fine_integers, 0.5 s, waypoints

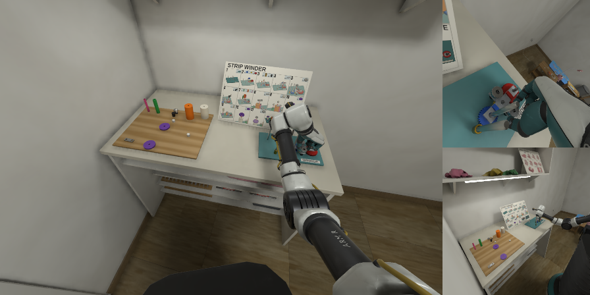R 561 -450 53, 0 1 -100, -1 -100 -1, 14, tips 14 26 124, 15 67 125, 7 43 65, -10 41 57, -22 40 52. Base. Head -8 43. Camera 102 -15 598, 68 -10 -72, -14 -99 1
56069,-45024,5281,-31347,87,-19,1389,1420,2608,12394,1520,6654,12502,652,4340,6516,-956,4077,5708,-2179,3971,5158,0,0,0,-1405,7519

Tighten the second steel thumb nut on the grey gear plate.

56045,-45085,5296,-26930,-16133,-69,1519,1446,2552,12393,1528,6879,12498,652,4332,7178,-953,3969,6302,-2096,3764,5565,-10,-1,-4,-1408,7517
